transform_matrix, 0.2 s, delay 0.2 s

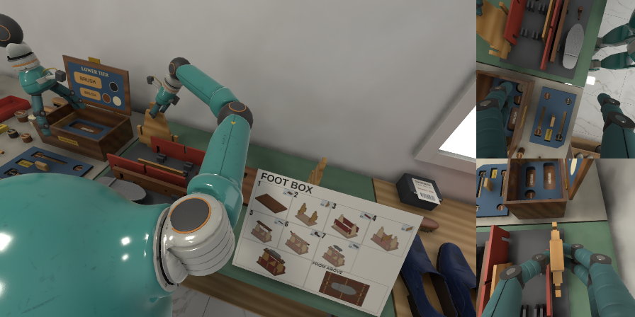R 634 56 189, 12 49 -87, 98 -21 2, 6, tips 0 -10 145, 12 12 146, -12 12 146. L 423 248 271, 1 -26 -97, -100 1 -1, 126, tips 0 75 145, 12 -74 147, -12 -74 147. Base. Camera -151 -279 711, 75 0 -66, 9 -99 11
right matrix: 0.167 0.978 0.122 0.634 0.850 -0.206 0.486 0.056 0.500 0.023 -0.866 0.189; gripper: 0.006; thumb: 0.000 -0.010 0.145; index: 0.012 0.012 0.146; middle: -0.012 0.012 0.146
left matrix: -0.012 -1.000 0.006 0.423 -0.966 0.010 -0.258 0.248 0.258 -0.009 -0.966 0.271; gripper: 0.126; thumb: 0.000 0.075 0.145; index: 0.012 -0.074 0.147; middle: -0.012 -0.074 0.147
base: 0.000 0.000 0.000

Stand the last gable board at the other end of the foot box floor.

right matrix: 0.167 0.978 0.122 0.634 0.849 -0.205 0.486 0.056 0.501 0.022 -0.865 0.219; gripper: 0.000; thumb: 0.000 0.017 0.128; index: 0.012 -0.011 0.135; middle: -0.012 -0.011 0.134
left matrix: -0.012 -1.000 0.006 0.424 -0.966 0.010 -0.258 0.248 0.258 -0.009 -0.966 0.271
